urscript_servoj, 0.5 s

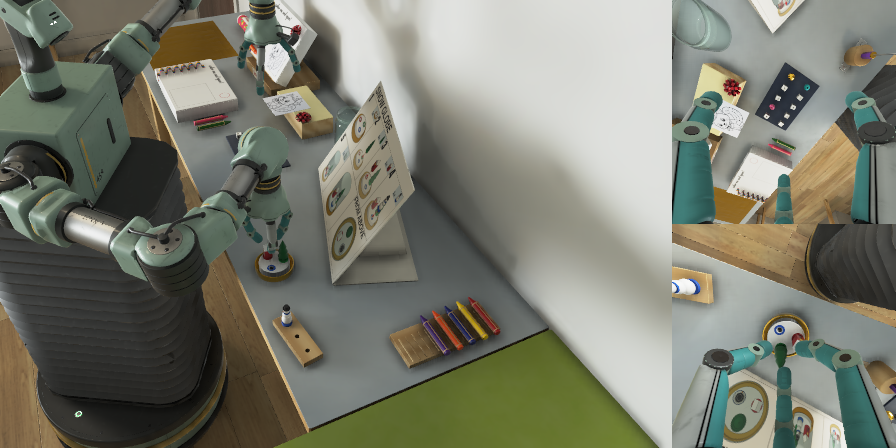R joints 94 29 -83 104 -125 119 106, 474 -104 102, 0 1 -100, -33 94 1, 31, tips 0 -24 147, 20 12 146, -20 12 146. L joints 133 58 -107 108 -109 129 -87, 401 328 255, 0 0 -100, 0 -100 0, 142, tips 0 82 147, 71 -41 147, -71 -41 147. Torso joints 252. Base. Camera 661 -970 959, -4 73 -68, 100 8 3
servoj([1.6364, 0.5074, -1.4566, 1.8189, -2.1790, 2.0765, 1.8551]) # right
rq_move(200) # right
set_thumb([0.000, -0.024, 0.147]) # right
set_index([0.020, 0.012, 0.146]) # right
set_middle([-0.020, 0.012, 0.146]) # right
servoj([2.3299, 1.0202, -1.8645, 1.8884, -1.8994, 2.2496, -1.5145]) # left
rq_move(0) # left
set_thumb([0.000, 0.082, 0.147]) # left
set_index([0.071, -0.041, 0.147]) # left
set_middle([-0.071, -0.041, 0.147]) # left
set_torso([0.252])
set_base([0.000, 0.000, 0.0000])

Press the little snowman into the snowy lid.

servoj([1.6774, 0.7309, -1.5295, 1.6410, -2.1773, 2.0607, 1.6334]) # right
set_middle([-0.019, 0.012, 0.146]) # right
set_base([0.000, 0.000, -0.0005])
